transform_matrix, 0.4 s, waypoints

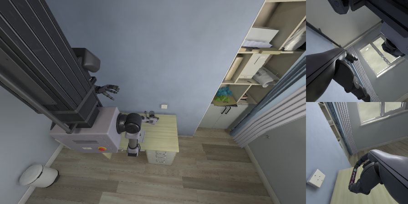R 412 -360 1031, 72 -27 -64, -41 -91 -8, 29, tips 15 15 124, 23 73 125, 5 45 63, -12 43 55, -28 41 51. L 322 -25 1477, -18 -82 -54, 13 53 -84, 96, tips 15 12 123, 26 -104 125, 5 -107 125, -16 -107 122, -39 -101 104. Base. Camera -305 -366 2035, 70 3 -71, 1 -100 -3
right matrix: 0.561 -0.413 0.717 0.412 -0.319 -0.908 -0.272 -0.360 0.763 -0.076 -0.641 1.031; gripper: 0.029; thumb: 0.015 0.015 0.124; index: 0.023 0.073 0.125; middle: 0.005 0.045 0.063; ring: -0.012 0.043 0.055; little: -0.028 0.041 0.051
left matrix: -0.974 0.129 -0.184 0.322 0.225 0.529 -0.818 -0.025 -0.009 -0.839 -0.544 1.477; gripper: 0.096; thumb: 0.015 0.012 0.123; index: 0.026 -0.104 0.125; middle: 0.005 -0.107 0.125; ring: -0.016 -0.107 0.122; little: -0.039 -0.101 0.104
base: 0.000 0.000 0.000

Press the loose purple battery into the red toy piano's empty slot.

right matrix: 0.566 -0.414 0.713 0.412 -0.321 -0.907 -0.272 -0.360 0.759 -0.075 -0.647 1.031; gripper: 0.015; thumb: 0.017 0.033 0.122; index: 0.022 0.056 0.121; ring: -0.012 0.043 0.056
left matrix: -0.974 0.130 -0.184 0.323 0.225 0.529 -0.818 -0.025 -0.009 -0.838 -0.545 1.479; index: 0.026 -0.106 0.125; little: -0.040 -0.102 0.104
base: 0.021 0.059 0.021
